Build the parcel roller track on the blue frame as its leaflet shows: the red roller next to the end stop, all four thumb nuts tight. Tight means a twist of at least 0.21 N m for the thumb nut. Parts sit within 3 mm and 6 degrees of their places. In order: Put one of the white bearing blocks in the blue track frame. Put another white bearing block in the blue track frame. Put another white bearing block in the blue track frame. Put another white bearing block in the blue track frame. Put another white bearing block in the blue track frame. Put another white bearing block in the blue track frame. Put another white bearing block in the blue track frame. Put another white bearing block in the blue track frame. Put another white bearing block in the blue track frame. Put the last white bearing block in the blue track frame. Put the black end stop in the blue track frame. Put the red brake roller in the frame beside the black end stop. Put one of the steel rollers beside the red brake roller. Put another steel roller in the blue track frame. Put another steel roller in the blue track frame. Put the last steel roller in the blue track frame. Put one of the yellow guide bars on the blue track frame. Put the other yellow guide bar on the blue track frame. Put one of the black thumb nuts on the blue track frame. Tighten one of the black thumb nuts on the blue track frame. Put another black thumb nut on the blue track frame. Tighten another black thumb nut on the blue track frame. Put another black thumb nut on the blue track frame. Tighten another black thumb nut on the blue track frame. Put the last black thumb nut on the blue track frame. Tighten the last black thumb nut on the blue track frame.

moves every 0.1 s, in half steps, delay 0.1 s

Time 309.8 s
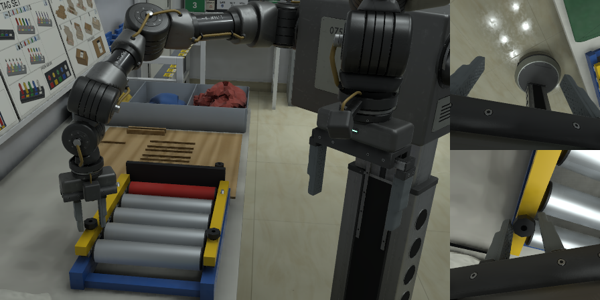C523 R430650495500600500586500552037e456551544 L543582402500600500432500573110e603500416

R500500500500386500500e500502500
R500500500500384500500e500506502
R500500500500386500500
R500500500500386500500e500496498
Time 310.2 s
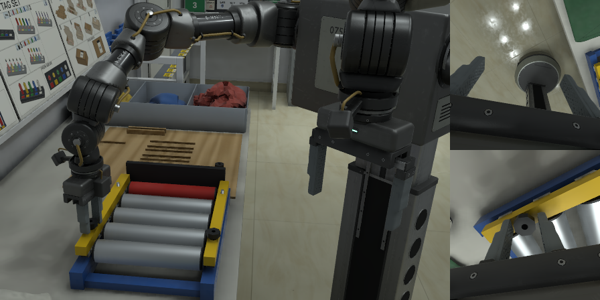C523 R430650494500600500524500597037e456552544 L543582402500600500432500573110e603500416

R500498500500386500500e500504502
R502500502500384500500
R500500500500384500500e498502500
R500500500500384500500
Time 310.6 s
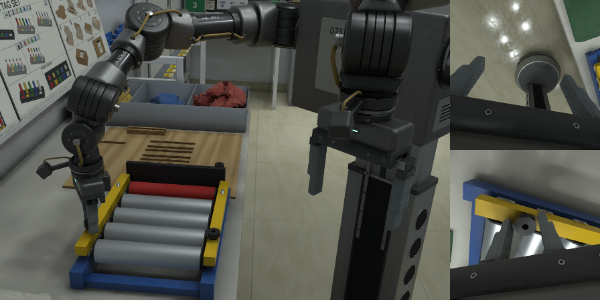C523 R430650495500600500449500586037e456551544 L543582402500600500432500573110e603500416

R500500500500386500500e500504502
R500498500500386500500e498500500
R500500502500384500500e496504503
R500502502500384500500e500502502
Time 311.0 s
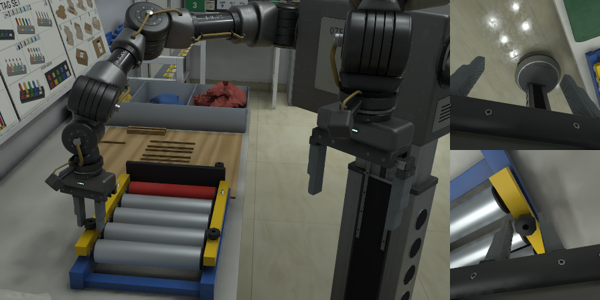C523 R430649494500600500403500524037e456551544 L543582402500600500432500573110e603500416

R500498500500386500500e498498500
R500500500500386500500e498502500
R500498500500386500500
R500500500500384500500
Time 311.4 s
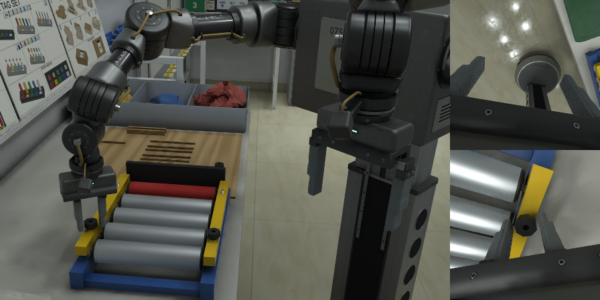C523 R430650495500600500414500449037e455551544 L543582402500600500432500573110e603500416

R500500500500406500500
R502500500500448500500
R500498500
hold
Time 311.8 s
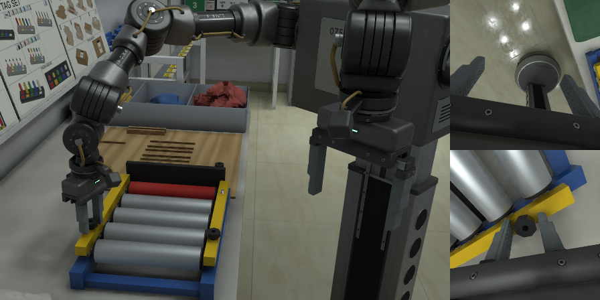C523 R430650494500600500459500409037e456548543 L543582402500600500432500573110e603500416

hold
R500500500500502500463
hold
hold
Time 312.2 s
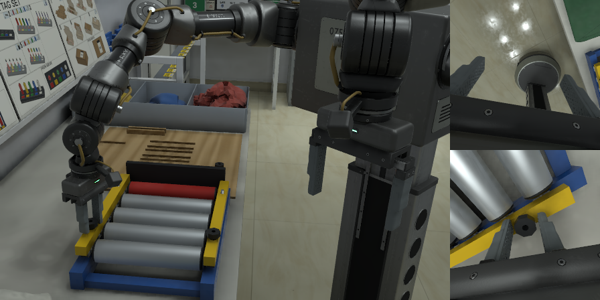C523 R430650495500600500459500409037e456548543 L543582402500600500432500573110e603500416

hold
hold
hold
R500500502500522500500
R500500502500564500500
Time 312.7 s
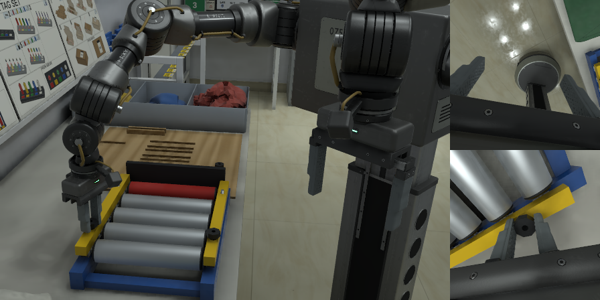C523 R430650494500600500459500409027e456548543 L543582402500600500432500573110e603500416

R500500502500600500500
R500500502500614500500
R502500502500614500500
R502500502500616498500
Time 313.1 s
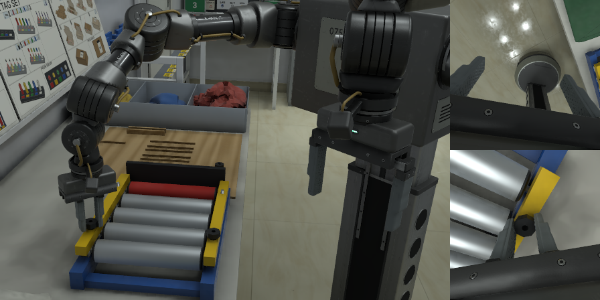C523 R430650494500600500412500453027e455552544 L543582402500600500432500573110e603500416

R502500502500616498500
R502500502500616500500
R502500502500616500500
R502500502500614500500e500514502
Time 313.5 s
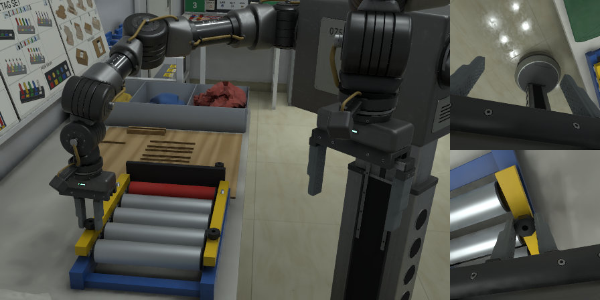C523 R430650494500600500404500530027e455557545 L543582402500600500432500573110e603500416

R502500502500614500500e503504504
R502500502500616500500
R502500502500616500500e500502502
R502500502500616500500e500494500
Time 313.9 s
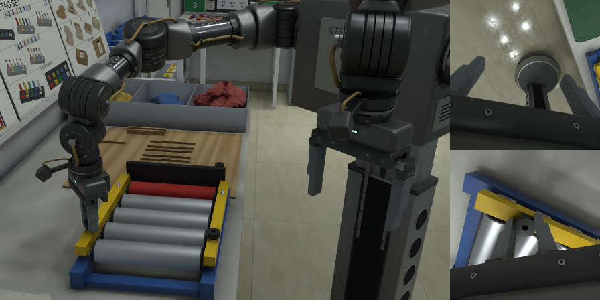C523 R430650494500600500454500589027e455559545 L543582402500600500432500573110e603500416

R502500502500614500500
R502498500500614500500e500500500
R502498500500616500500e500496500
R502498500500614500500
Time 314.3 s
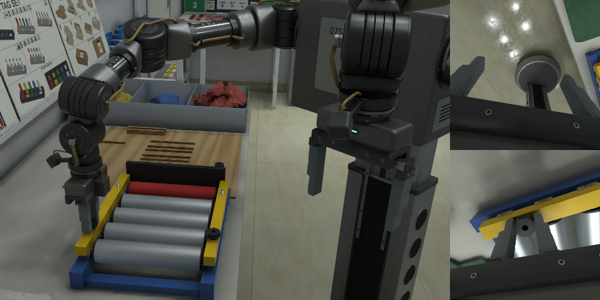C523 R430650495500600500529500596027e455559546 L543582402500600500432500573110e603500416

R502498500500616500500e500498500
R502498500500616500500e500496500
R502498500500614500500
R502498500500616500500e500500502
